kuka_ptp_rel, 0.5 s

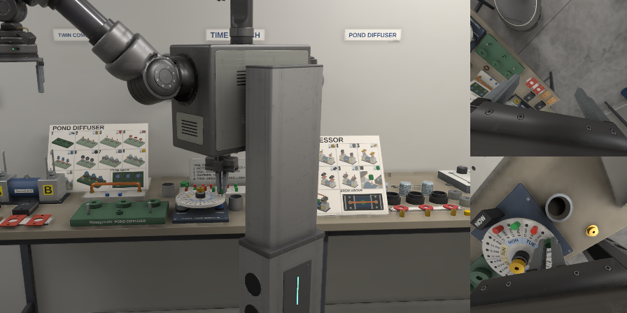R joints 86 17 -121 128 -66 -23 78, 338 -157 90, 0 0 -100, -87 -49 0, 11. L joints -14 136 19 107 -73 42 127, 417 477 481, 0 0 -100, 0 100 0, 110. Torso joints 826. Base. Camera -899 822 587, 74 -63 -23, -64 -77 0

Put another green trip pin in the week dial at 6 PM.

R: PTP_REL {A1 -1.81, A2 0.07, A3 -1.40, A4 -2.44, A5 1.75, A6 -1.42, A7 -2.68}
R: GRIP(0.0)
L: PTP_REL {A1 -0.38, A2 0.07, A3 0.12, A4 -0.09, A5 0.19, A6 -0.10, A7 0.16}
SET_torso({t1 1.1})
